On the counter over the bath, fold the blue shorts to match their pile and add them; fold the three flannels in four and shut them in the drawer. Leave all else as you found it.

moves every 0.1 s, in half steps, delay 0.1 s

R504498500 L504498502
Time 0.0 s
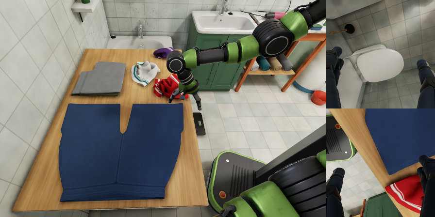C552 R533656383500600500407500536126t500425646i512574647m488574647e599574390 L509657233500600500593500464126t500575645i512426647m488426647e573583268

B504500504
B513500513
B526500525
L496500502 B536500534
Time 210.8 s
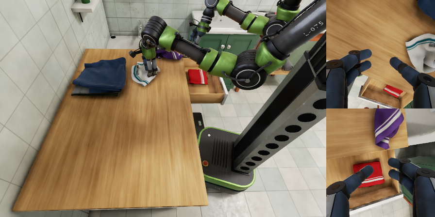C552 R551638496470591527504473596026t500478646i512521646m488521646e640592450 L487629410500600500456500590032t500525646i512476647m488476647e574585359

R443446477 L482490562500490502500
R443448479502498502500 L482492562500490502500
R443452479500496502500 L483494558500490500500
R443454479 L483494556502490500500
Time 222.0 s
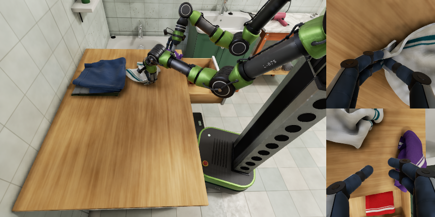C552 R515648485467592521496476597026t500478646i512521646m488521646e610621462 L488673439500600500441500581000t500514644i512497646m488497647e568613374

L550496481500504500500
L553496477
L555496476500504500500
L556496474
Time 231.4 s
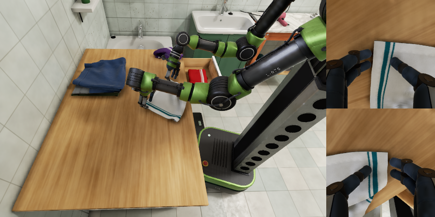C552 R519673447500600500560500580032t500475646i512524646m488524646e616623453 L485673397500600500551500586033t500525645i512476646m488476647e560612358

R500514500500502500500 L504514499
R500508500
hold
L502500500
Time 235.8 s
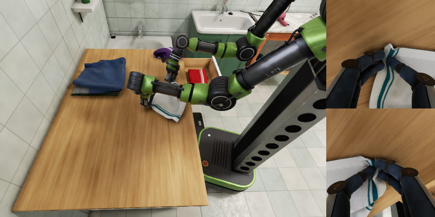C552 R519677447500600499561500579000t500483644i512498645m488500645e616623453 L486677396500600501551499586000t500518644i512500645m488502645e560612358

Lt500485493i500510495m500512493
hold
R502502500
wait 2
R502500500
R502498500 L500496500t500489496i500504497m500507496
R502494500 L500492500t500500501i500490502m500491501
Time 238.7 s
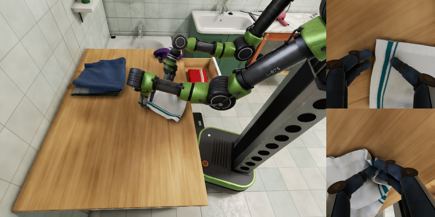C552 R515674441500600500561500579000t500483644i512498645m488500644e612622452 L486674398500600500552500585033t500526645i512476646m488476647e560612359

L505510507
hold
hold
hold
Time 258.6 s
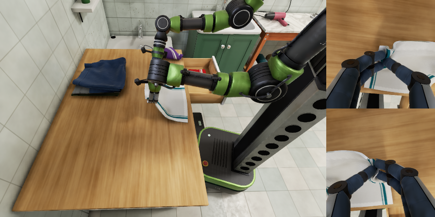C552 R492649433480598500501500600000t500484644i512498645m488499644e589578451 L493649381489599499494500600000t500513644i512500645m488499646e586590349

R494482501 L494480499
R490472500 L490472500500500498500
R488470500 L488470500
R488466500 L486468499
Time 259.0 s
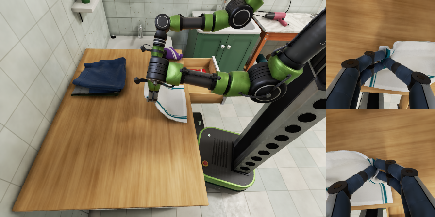C552 R491647433479598499501501600000t500484644i512498645m488499644e588578451 L492647381489599499494500600000t500513644i512500645m488499646e585589349

R486466499 L486466499
R486462501 L488464500
R487462502 L488462500
R490460500 L488460500
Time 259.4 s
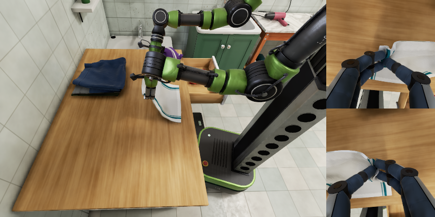C552 R488641433479598499501501600000t500484644i512498645m488499644e586577451 L489641381490599500494500600000t500513644i512500645m488499646e582589349

R490460500 L490458500
R492458500 L492458500
R494458501 L494458501
R498454502 L498456500
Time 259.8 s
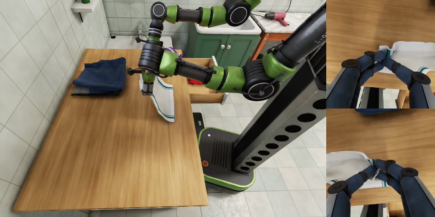C552 R486635433479598499501501600000t500484644i512498645m488499644e585576451 L487635381490599500494500600000t500513644i512500645m488499646e579588350

R500452500 L500452500
R504448501 L502446500
R504444501 L502442500
R504442501500500502500 L504442501
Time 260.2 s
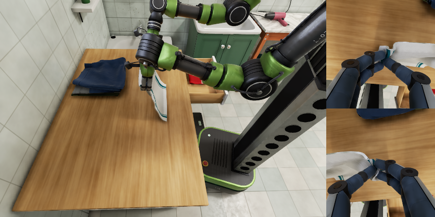C552 R485627433479598499501501600000t500484644i512498645m488499644e584575451 L486627381490599500494500600000t500513644i512500645m488499646e577587350

R504440501 L502442500
R504444501 L502444500
R504450501500498502500 L502448500
R502462500 L502460500
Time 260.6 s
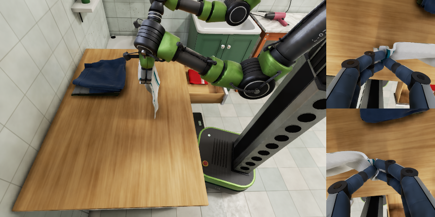C552 R485617433478598499501501600000t500484644i512498645m488499644e584575451 L486617381490599500494500600000t500513644i512500645m488499646e575587350

R504474501 L504474501
R508488501500500500500 L508490501500500498500
R514500501 L516502503
R524514502501500496500 L526514503500500498500
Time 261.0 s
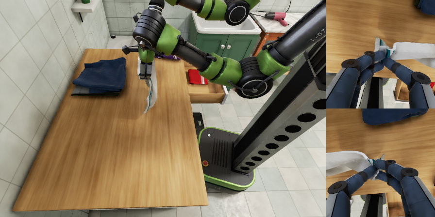C552 R486612433477597499500501600000t500484644i512498645m488499644e584575451 L486612381490599500494500600000t500513644i512500645m488499646e574586350

R534522502 L534522502500500498500
R542528502501500494500 L540528501501498496500
R544532502 L544530502
R544534502499500494500 L546532503499500496500
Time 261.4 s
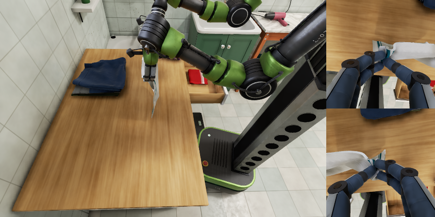C552 R490615433479598499501501600000t500484644i512498645m488499644e587577451 L491615381491600500494499600000t500513644i512500645m488499646e578588350

R542534502499500494500 L544534502
R542534502 L542534502501500496500
R542534502501500494500 L542534502
R544536502 L544534502500500498500
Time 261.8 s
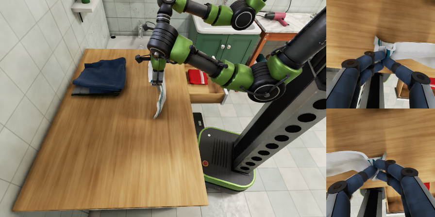C552 R497622434483599499501501600000t500484644i512498645m488499644e593581451 L498621381494600500494500600000t500513644i512500645m488499646e585590349

R544536502501500496500 L544536502500500498500
R544538502501500496500 L544538502
R544536502499500494500 L544536502500500498500
R542536502 L544536502500500498500
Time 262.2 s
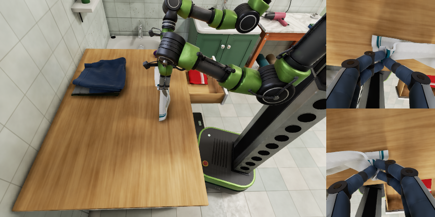C552 R505628434485599499501501600000t500484644i512498645m488499644e599584451 L506628381495600500494500600000t500513644i512500645m488499646e593591348

R542536502499500494500 L544534502499500496500
R542534502 L542534502
R542532502501500494500 L542532502
R540528501501500494500 L541530499500500498500
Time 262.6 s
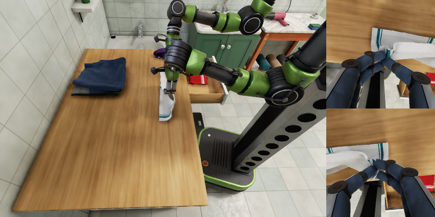C552 R512634434489599499501501600000t500484644i512498645m488499644e605586451 L513634382497600500494500600000t500513644i512500645m488499646e599592347

R540528501501500494500 L540528501501500496500
R538526501501500494500 L538526501
R538526501499500494500 L538526501501500496500
R535524500499500494500 L536524501
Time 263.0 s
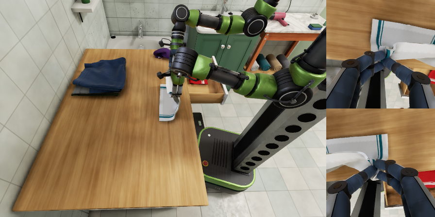C552 R518640434492600499501501600000t500484644i512498645m488499644e610588451 L519639382499600500494500600000t500513644i512500645m488499646e605592346

R535524500499500494500 L536524501500500498500
R535522500501500494500 L534520502500500498500
R532520502 L534520502
R530518502501500496500 L530518502
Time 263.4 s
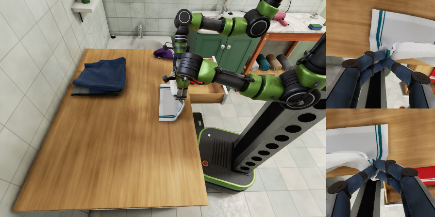C552 R524644434495600499501501600000t500484644i512498645m488499644e613589451 L525643382500600500494500600000t500513644i512500645m488499646e611592344

R530516502 L531516500
R526514501501500496500 L528514501
R526514501 L526514501
R524512500 L524514500
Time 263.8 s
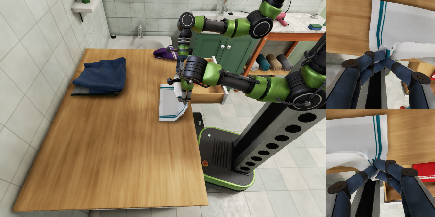C552 R529647434497600500501501600000t500484644i512498645m488499644e617590451 L530646382500600500494500600000t500513644i512500645m488499646e615592343

R524512500500500498500 L522512500
R520510500 L522510502
R520510500498500498500 L520508502
L514504501
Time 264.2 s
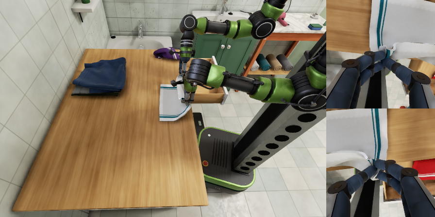C552 R533649434499600500501500600000t500484644i512498645m488499644e620590451 L534649382500600500494500600000t500513644i512500645m488499646e618591342

hold
hold
hold
hold
hold
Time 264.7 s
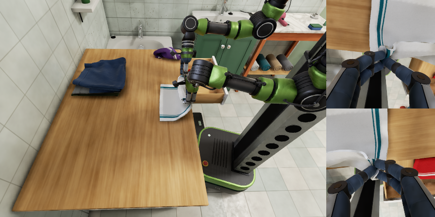C552 R534650434500600499501501600000t500484644i512498645m488499644e621591451 L535650382500600500494500600000t500513644i512500645m488499646e620591342

R500500500502500500500 L498502500
R496500501 L494504499
R490502500 L488506498
R486504499 L484506499
R484508499500498498500 L482508499500502500500
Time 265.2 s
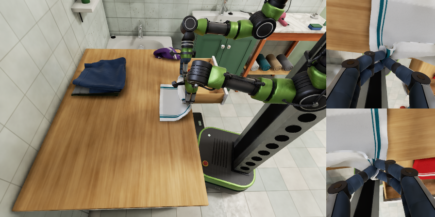C552 R533650435500600500501500600000t500484644i512498645m488499644e620590451 L534650382500600500494500600000t500513644i512500645m488499646e619591342

R482510499 L480510498
R480512500 L478512498
R478514500 L476514498
R476516500 L472516499500502502500
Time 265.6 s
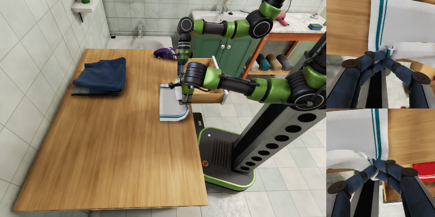C552 R530652434501600500500500600000t500484644i512498645m488499644e616590451 L531652382501600500495500600000t500513644i512500645m488499646e615592343

R472518499 L470518496
R472522499 L468520498
R469524500 L466524498
R471526501 L466528498500502500500
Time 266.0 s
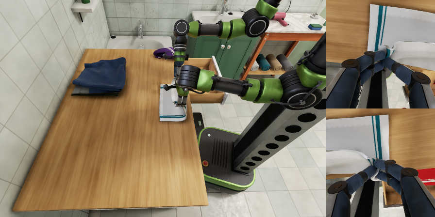C552 R525655434501600500500500600000t500484644i512498645m488499644e610588451 L525655381500600500496500600000t500513644i512500645m488499646e610592344

R467528500 L466530498
R469532500 L465530500
R469532500 L467532500
R473532501 L469532500500502502500
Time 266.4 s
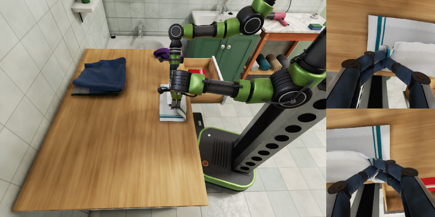C552 R519661434501600500500500600000t500484644i512498645m488499644e604586451 L519661381500600500496500600000t500513644i512500645m488499646e603592346

R475530501 L472530499
R478528500 L476528498
R480526500 L480526498500502500500
R482526501 L482526499
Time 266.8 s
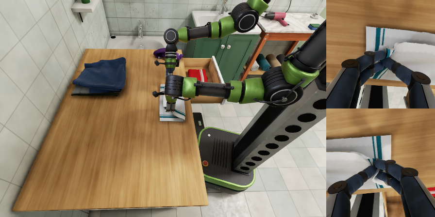C552 R514666435501600500500500600000t500484644i512498645m488499644e596582452 L514666381500600500497500600000t500513644i512500645m488499646e597592347

R484524501 L484524499
R486522499 L486522499
R490518500 L490518498
R492516500 L490516498500502502500
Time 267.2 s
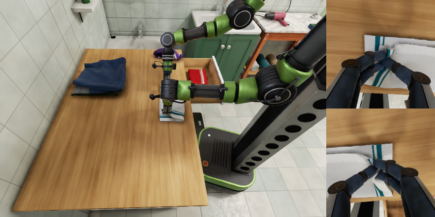C552 R511671435501600500500500600000t500484644i512498645m488499644e590579452 L511671381500600500498500600000t500513644i512500645m488499646e593591348

R494512501 L494514499
R496510501 L496512499
R498508500 L496508499
R500504500 L498504500500500500500
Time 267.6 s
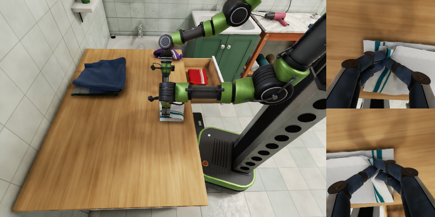C552 R509674435501600500500500600000t500484644i512498645m488499644e585576452 L509674381500600500499500600000t500513644i512500645m488499646e590591348

hold
hold
hold
R498498500 L500498502
R494498501 L498498502
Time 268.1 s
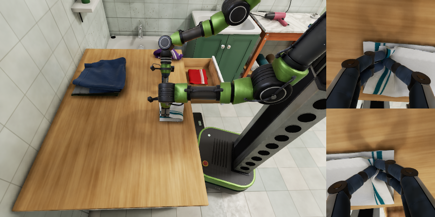C552 R509674435500600500500500600000t500484644i512498645m488499644e584575452 L508674380500600500499500600000t500513644i512500645m488499646e589590348

R490498500 L498500502
R490498500 L498502500
hold
R498498500
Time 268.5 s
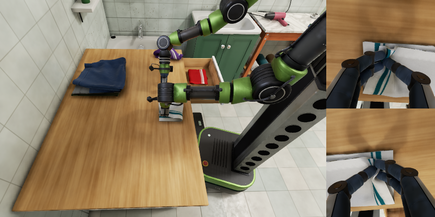C552 R507675435501600500500500600000t500484644i512498645m488499644e581573452 L508675381500600500499500600000t500513644i512500645m488499646e589590349

L502498500
hold
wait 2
R504498503t500519492i500487493m500490495 L502500498t500481491i500513493m500515492
R503498505t500510496i500500498m500502499 L503500496t500492496i500501497m500502496
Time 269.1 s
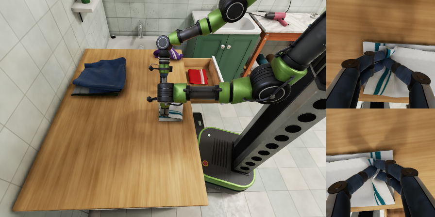C552 R507675435500600500500500600000t500484644i512498645m488499644e580572452 L508675381500600500499500600000t500513644i512500645m488499646e588590349

R502498509t500496500i500517501m500518502 L503498493t500507500i500483501m500484500
R502498511t500489501i500527501m500525502 L504498491t500514501i500476501m500478500
R502496513t500486503i500526502m500524502 L502496488t500517503i500477502m500478501
R504494513t500491502i500516501m500514501 L503496486t500510502
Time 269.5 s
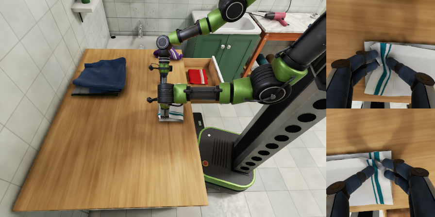C552 R507675436500600500500500600021t500478644i512516646m488517646e579572452 L508675379500600500499500600020t500521644i512483646m488484646e589590348

R503494515t500497500i500506500 L501494486i500494500
R503492515i500501500m500501500 L503494486i500499500m500498500
R503490515 L503490486
R503484515 L503486486
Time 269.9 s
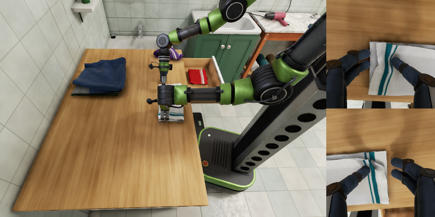C552 R507674438500600500500500600036t500473645i512526646m488526647e580572453 L508674377500600500499500600036t500527646i512474647m488474647e589590348

R501480514 L503480486
R502474513 L503474486
R505470507 L502472488
R508464501 L502474490
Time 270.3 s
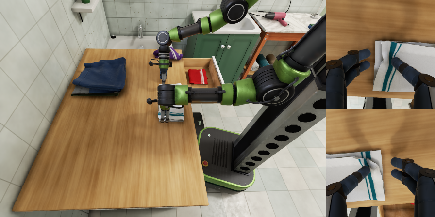C552 R506671441500600500500500600036t500473645i512526646m488526647e583574454 L508671374500600500499500600036t500527646i512474647m488474647e591591347

R509458498 L504472491
R511456494 L505468487
R514456488 L503464482
R515460483 L502462480
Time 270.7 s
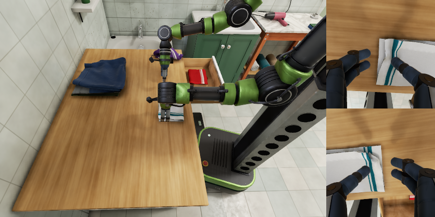C552 R508664440500600500500500600036t500473645i512526646m488526647e588578454 L508666372500600500499500600036t500527646i512474647m488474647e592591347

R519468475 L502464476
R521474465 L505468472
R527480452 L506472467
R527482440 L505474462
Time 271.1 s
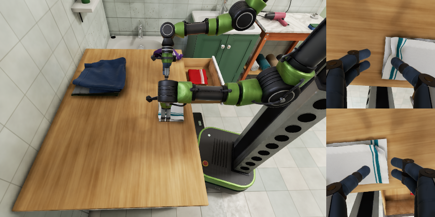C552 R510659435500600500500500600036t500473645i512526646m488526647e594581452 L508660368500600500499500600036t500527646i512474647m488474647e594591346

R529486432 L506478458
R527488430 L506478456
R525494431 L506482454
R522498435500502500500 L505484452
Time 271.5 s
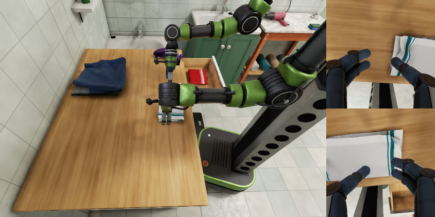C552 R515656424500600500500500600036t500473645i512526646m488526647e599584449 L509656361500600500499500600036t500527646i512474647m488474647e595591345

R519502441 L507486452
R518506446500502502500 L505488452
R515506452500502502500 L506490456
R512508456 L506494458
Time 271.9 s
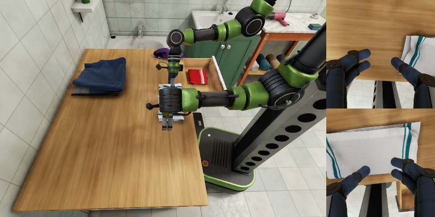C552 R518657414500600501501499600036t500473645i512526646m488526647e602585445 L509654353500600500499500600036t500527646i512474647m488474647e596591344

R509508463 L507496465
R508508469498502500500 L506498471
L503498482
hold
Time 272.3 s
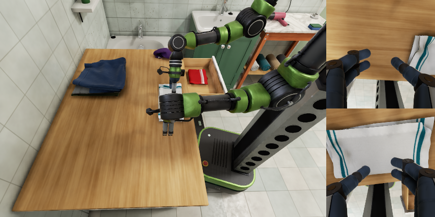C552 R519659407500600501503499600036t500473645i512526646m488526647e602585443 L510654346500600500499500600036t500527646i512474647m488474647e595591343

R504498499 L502498498
R504498501
hold
hold
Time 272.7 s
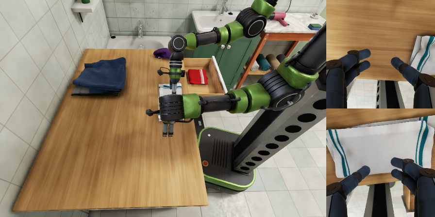C552 R519659406500600500503500600036t500473645i512526646m488526647e602585443 L510654346500600500499500600036t500527646i512474647m488474647e595591343

R502504502
R500510502
R500518502
R498524500502498502500
R500532500
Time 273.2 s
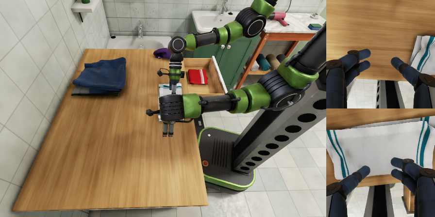C552 R519661406500600500503500600036t500473645i512526646m488526647e602584443 L510654346500600500499500600036t500527646i512474647m488474647e595591343

R498536500502498500500
R498540500
R498540500502498500500
R498538500
